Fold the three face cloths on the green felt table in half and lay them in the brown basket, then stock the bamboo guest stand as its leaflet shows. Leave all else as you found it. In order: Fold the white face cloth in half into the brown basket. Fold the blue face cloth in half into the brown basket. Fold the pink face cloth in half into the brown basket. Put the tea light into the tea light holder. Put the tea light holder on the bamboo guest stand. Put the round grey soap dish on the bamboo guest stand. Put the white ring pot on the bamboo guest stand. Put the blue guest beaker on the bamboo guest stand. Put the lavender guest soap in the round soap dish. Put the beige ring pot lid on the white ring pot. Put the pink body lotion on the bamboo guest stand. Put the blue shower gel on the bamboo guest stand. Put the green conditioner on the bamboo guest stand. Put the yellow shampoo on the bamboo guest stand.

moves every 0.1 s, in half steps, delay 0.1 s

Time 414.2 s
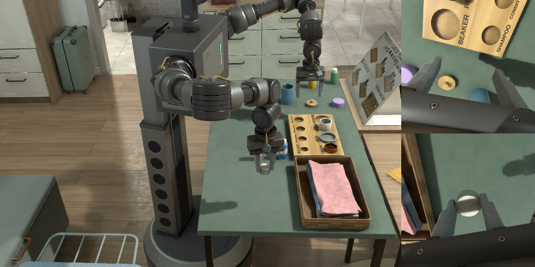C533 R538731544500600500401500486037e497639504 L599737674501600499400501506082e598644730

L466492577
L469496569
L473500564
L474506560e472506562
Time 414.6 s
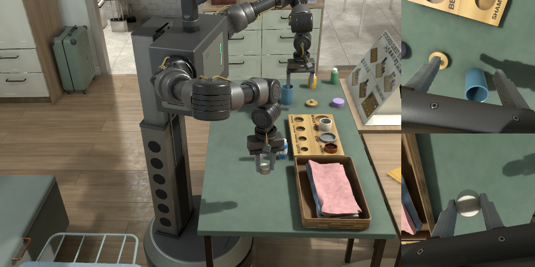C533 R538731544500600500401500486037e497639504 L592735690500600500400500506085e593645746

L476510558500500500500
L474516558
L475518554
L479516549
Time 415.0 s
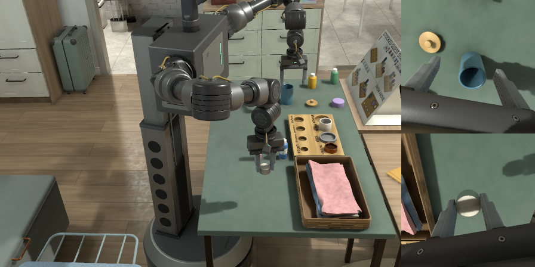C533 R538731544500600500401500486037e497639504 L587737702500600500400500506085e587647759

L485512536
L491508523
L495506511
hold
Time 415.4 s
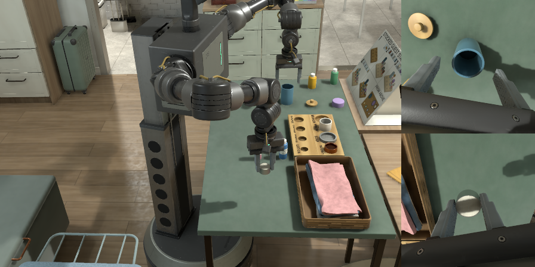C533 R538731544500600500401500486037e497639504 L583740710500600500400500506085e582651767

hold
hold
L500506500
L500514500500500500497
